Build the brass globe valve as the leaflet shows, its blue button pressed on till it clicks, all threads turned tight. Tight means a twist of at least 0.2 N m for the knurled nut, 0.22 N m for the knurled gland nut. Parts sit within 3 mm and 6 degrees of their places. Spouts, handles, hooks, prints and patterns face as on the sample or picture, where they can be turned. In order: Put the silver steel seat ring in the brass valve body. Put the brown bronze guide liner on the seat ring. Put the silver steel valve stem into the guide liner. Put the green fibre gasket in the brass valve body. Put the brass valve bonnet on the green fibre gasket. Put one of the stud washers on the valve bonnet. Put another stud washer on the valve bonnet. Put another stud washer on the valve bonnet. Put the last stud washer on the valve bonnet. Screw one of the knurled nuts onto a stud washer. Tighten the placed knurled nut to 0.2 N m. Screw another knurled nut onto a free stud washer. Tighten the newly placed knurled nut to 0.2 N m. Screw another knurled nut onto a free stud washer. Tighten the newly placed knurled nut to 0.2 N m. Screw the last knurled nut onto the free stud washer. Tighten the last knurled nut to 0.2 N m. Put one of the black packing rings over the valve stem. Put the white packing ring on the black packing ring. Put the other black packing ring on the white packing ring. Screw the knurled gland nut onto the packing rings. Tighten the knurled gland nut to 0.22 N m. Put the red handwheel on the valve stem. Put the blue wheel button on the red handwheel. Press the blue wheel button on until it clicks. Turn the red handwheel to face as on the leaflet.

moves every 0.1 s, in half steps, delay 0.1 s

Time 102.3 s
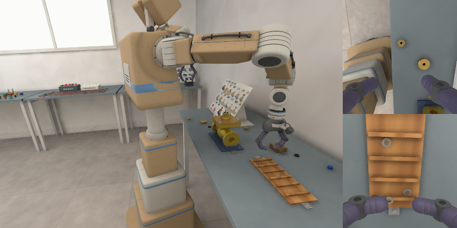C520 R601602411499600500401499490025t500479630i500520631e568499382 L528545567500600500599500513050t500533646i500467647e487460599

R526532449500498498500
R515518470
R506508487
hold
R498496502
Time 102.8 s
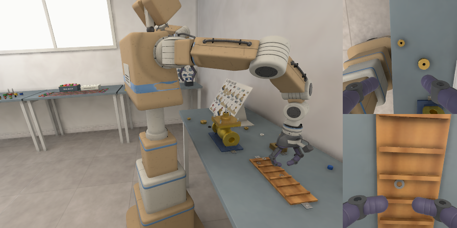C520 R608610398499600501401499489025t500479630i500520631e568505381 L528545567500600500599500513050t500533646i500467647e487460599

hold
R498498500
R496514502498500500500
R493532505
R493544505
R496548504500500498500
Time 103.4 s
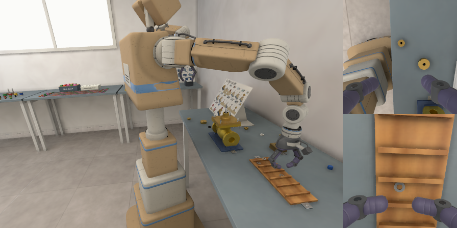C520 R607614399499600500401499489025t500479630i500520631e569508383 L528545567500600500599500513050t500533646i500467647e487460599

R496538500
R496522500
hold
R498498502
Rt500507500i500495500
